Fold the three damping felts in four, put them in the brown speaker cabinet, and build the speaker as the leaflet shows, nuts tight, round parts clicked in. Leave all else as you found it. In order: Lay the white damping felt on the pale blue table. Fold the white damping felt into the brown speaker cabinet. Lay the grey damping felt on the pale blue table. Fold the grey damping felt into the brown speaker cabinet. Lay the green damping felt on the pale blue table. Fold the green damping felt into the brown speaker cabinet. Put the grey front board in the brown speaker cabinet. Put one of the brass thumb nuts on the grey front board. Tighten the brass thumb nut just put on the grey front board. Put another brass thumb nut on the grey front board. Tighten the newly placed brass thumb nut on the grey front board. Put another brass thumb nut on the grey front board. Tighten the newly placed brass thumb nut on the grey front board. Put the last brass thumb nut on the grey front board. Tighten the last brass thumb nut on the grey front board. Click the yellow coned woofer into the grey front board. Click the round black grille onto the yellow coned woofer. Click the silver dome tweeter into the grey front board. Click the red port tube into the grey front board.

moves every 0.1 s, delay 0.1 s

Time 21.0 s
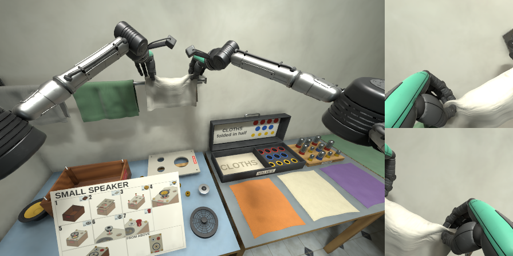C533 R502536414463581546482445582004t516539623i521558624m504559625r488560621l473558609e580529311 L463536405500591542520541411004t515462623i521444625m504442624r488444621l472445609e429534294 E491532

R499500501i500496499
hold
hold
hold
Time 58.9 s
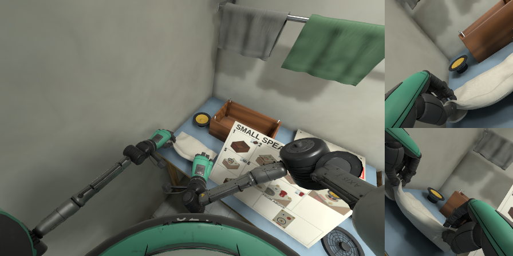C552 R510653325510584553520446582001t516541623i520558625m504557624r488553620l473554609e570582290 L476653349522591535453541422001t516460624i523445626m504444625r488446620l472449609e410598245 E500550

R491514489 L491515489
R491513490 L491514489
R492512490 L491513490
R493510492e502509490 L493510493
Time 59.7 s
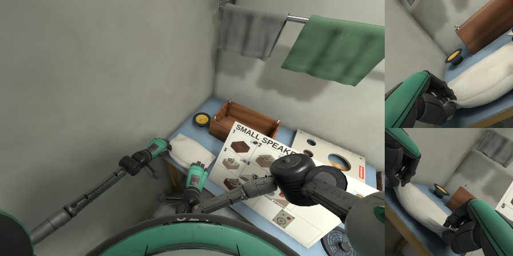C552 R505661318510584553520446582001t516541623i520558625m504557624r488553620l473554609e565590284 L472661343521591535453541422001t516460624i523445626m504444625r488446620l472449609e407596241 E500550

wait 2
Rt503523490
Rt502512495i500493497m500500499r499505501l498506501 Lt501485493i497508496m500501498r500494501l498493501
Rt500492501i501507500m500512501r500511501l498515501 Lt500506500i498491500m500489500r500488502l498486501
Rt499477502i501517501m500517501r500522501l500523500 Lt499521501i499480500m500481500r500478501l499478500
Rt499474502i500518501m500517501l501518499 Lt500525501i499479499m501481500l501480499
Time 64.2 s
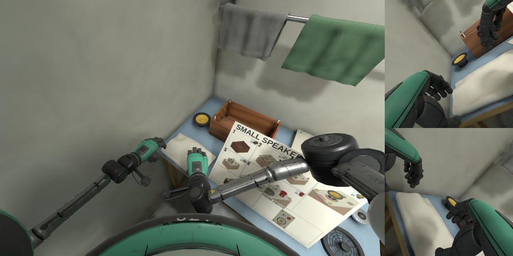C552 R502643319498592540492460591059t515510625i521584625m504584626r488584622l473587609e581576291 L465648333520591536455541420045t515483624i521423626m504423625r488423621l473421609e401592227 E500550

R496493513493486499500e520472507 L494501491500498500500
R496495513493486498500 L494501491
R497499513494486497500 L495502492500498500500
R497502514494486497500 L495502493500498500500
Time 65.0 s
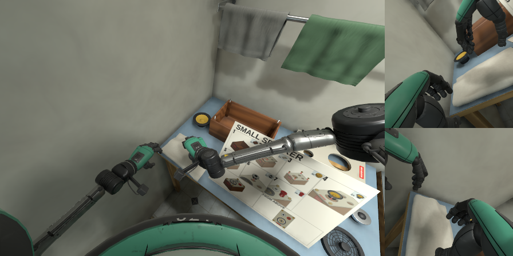C552 R500640329493598520454479586059t515510625i521584625m504584626r488584622l473587609e588559297 L462648326517591537460541418045t515483624i521423626m504423625r488423621l473421609e403592217 E500550

R496504513494486497500 L495502493500497500500
R496503514494486496500 L496502493
R496504513494486496500 L496503492500498500500
R495503513495486496500 L496503493500497500500
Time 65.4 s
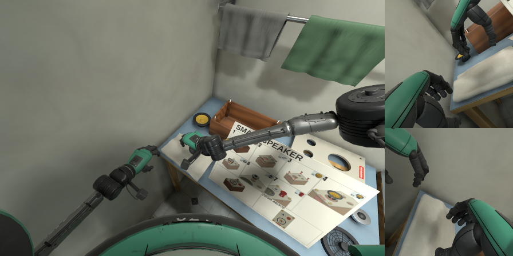C552 R498642334495599511437488576059t515510625i521584625m504584626r488584622l473587609e586551301 L460649323516591537463541416045t515483624i521423626m504423625r488423621l473421609e405592213 E500550

R496503513495487496500 L496503493
R496503512495488497500 L496502494500498500500
R497502510496491498500 L497502495
R498502506498494498500 L498502496500499500500
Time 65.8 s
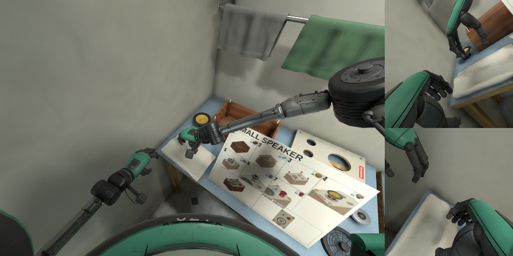C552 R497642339498600503423497563059t515510625i521584625m504584626r488584622l473587609e578541305 L459649320515591538466541415045t515483624i521423626m504423625r488423621l473421609e407592208 E500550

R499501503499497499500
hold
hold
hold
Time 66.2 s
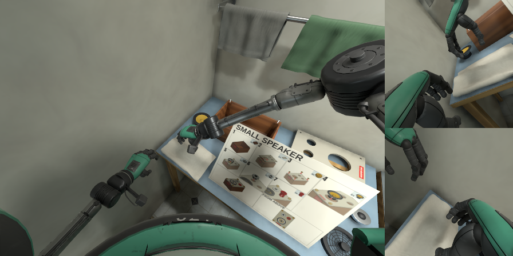C552 R497643341500600501419499559059t515510625i521584625m504584626r488584622l473587609e574537307 L459649319514591538466541415045t515483624i521423626m504423625r488423621l473421609e408592207 E500550

R498506501
R498511502500501499500
R497518503500502499500
R497522504499503500500
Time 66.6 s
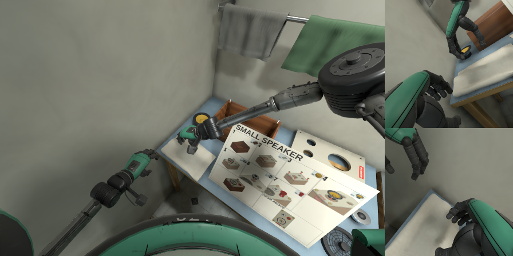C552 R497644341500600501419500559059t515510625i521584625m504584626r488584622l473587609e573539307 L459649319514591538466541415045t515483624i521423626m504423625r488423621l473421609e408592207 E500550

R497525504499503500500
R498524504500503500500
R498521502
R499518502
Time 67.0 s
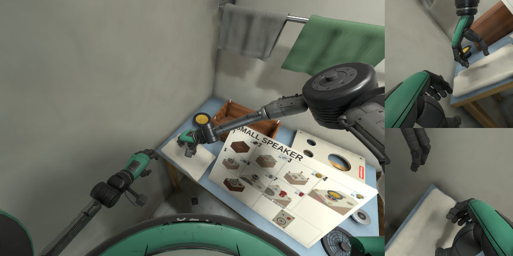C552 R496654342500600499422500562059t515510625i521584625m504584626r488584622l473587609e570547306 L459649319514591538466541415045t515483624i521423626m504423625r488423621l473421609e408592207 E500550

R499515501
R499513500e502508498
R499510500
R499507500
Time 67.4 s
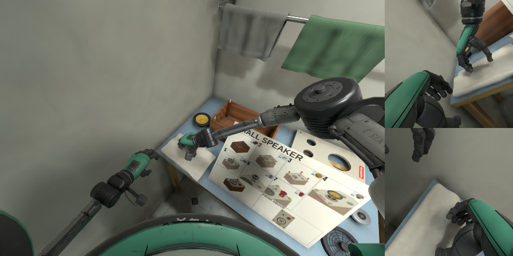C552 R496660343500600500422500563059t515510625i521584625m504584626r488584622l473587609e569553305 L459649319514591538466541415045t515483624i521423626m504423625r488423621l473421609e408592207 E500550

R499504500
hold
hold
hold
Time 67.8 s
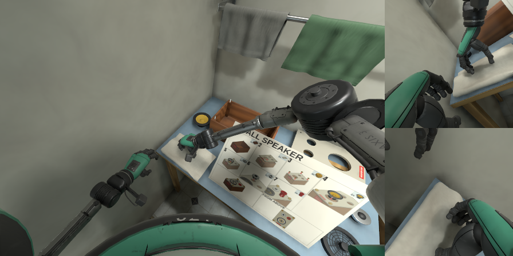C552 R496661343500600500422500563059t515510625i521584625m504584626r488584622l473587609e568554305 L459649319514591538466541415045t515483624i521423626m504423625r488423621l473421609e408592207 E500550

R499502500
R499503500
R499504501
R499505501
R499505500
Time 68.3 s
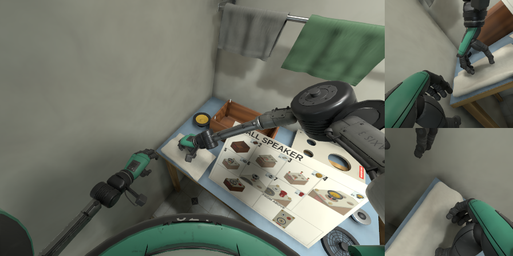C552 R496662343500600500422500563059t515510625i521584625m504584626r488584622l473587609e568554305 L459649319514591538466541415045t515483624i521423626m504423625r488423621l473421609e408592207 E500550

R499505500
R499504501
R499504501
R499505500
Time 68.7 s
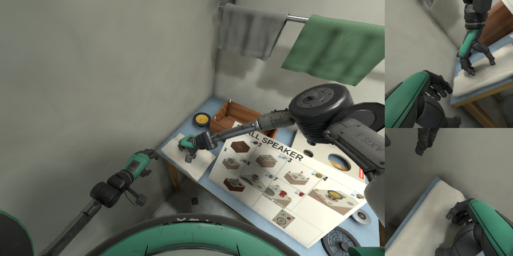C552 R496663343500600500422500563059t515510625i521584625m504584626r488584622l473587609e568556305 L459649319514591538466541415045t515483624i521423626m504423625r488423621l473421609e408592207 E500550

R499505500
Rm501501500
hold
hold
R500504500
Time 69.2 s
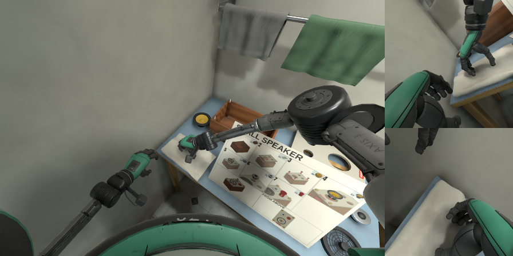C552 R496664343500600500422500563060t515509625i521584625m504584625r488584622l473587609e568557305 L459649319514591538466541415045t515483624i521423626m504423625r488423621l473421609e408592207 E500550

Rm500502500
R499505500i500501500
hold
hold
R500505500
Rt500501499
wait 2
Rt500501500m500502501
hold
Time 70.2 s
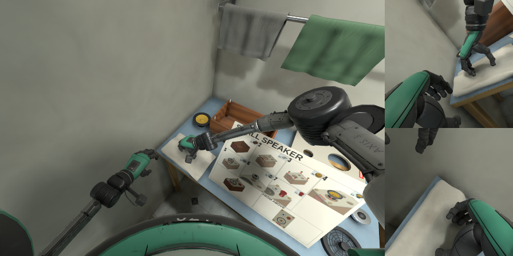C552 R496664343500600500422500563060t515509624i521584625m504584625r488585622l473587609e568557305 L459649319514591538466541415045t515483624i521423626m504423625r488423621l473421609e408592207 E500550

Rt500505501i500498500m500499501r500497500l500497500
Rt500507500i500495500m500496500r500495500l500495500
Rt500506500m500495500r500495500
Rt500505500i500495500m500495500r500495500l500496500
Rt500505500i500495500m500495500r500495500l500495500
